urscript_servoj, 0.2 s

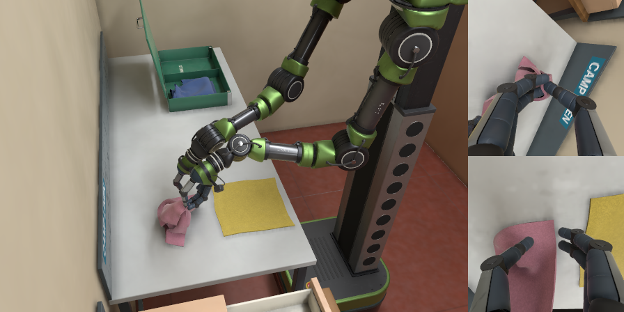R joints -25 26 57 -25 -46 -141, 642 6 855, 3 0 -100, -100 3 -3, 38, tips 0 -28 146, 12 27 147, -12 27 146. L joints -13 7 91 -55 -39 -123, 675 193 978, 54 20 -82, 77 28 58, 0, tips 0 4 142, 12 -4 143, -12 -7 144. Torso joints 737. Base. Camera 752 1120 1953, -18 -74 -65, -97 23 1
servoj([-0.4439, 0.4528, 0.9871, -0.4341, -0.8100, -2.4685]) # right
rq_move(178) # right
set_thumb([0.000, -0.028, 0.146]) # right
set_index([0.012, 0.027, 0.147]) # right
set_middle([-0.012, 0.027, 0.146]) # right
servoj([-0.2186, 0.1198, 1.5879, -0.9628, -0.6870, -2.1411]) # left
rq_move(255) # left
set_thumb([0.000, 0.004, 0.142]) # left
set_index([0.012, -0.004, 0.143]) # left
set_middle([-0.012, -0.007, 0.144]) # left
set_torso([0.737])
set_base([0.000, 0.000, 0.0000])

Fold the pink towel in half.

servoj([-0.4444, 0.4699, 0.9112, -0.4583, -0.7550, -2.4325]) # right
rq_move(177) # right
set_thumb([0.000, -0.028, 0.145]) # right
set_middle([-0.012, 0.028, 0.147]) # right
set_thumb([0.000, -0.018, 0.128]) # left
set_index([0.012, 0.013, 0.135]) # left
set_middle([-0.012, 0.013, 0.134]) # left
